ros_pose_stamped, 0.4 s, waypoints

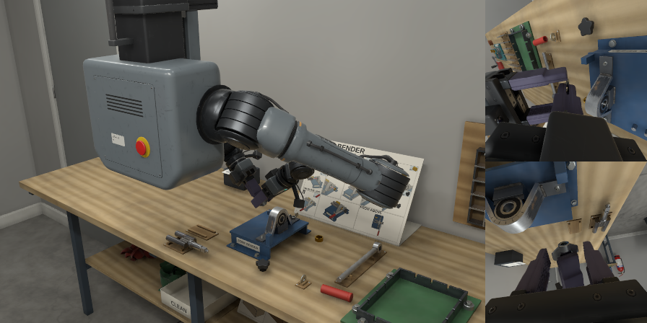R 378 -1 185, -1 70 -71, -100 0 1, 52. L 378 9 189, -1 -69 -72, 35 68 -65, 2. Base. Camera -702 -908 818, 70 63 -34, 67 -75 -3
right_pose: {position: {x: 0.3781, y: -0.0006, z: 0.1854}, orientation: {x: -0.655, y: 0.654, z: 0.270, w: 0.265}}
right_gripper: {position: 0.0519}
left_pose: {position: {x: 0.3779, y: 0.0090, z: 0.1886}, orientation: {x: 0.165, y: 0.914, z: -0.366, w: 0.062}}
left_gripper: {position: 0.0022}
base: {forward: 0.0000, left: 0.0000, turn_left: 0.000}

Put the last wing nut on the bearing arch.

right_pose: {position: {x: 0.3781, y: -0.0316, z: 0.2060}, orientation: {x: -0.661, y: 0.659, z: 0.255, w: 0.254}}
left_pose: {position: {x: 0.3780, y: 0.0089, z: 0.1891}, orientation: {x: 0.164, y: 0.914, z: -0.366, w: 0.061}}
left_gripper: {position: 0.0004}
base: {forward: -0.0001, left: 0.0000, turn_left: 0.000}
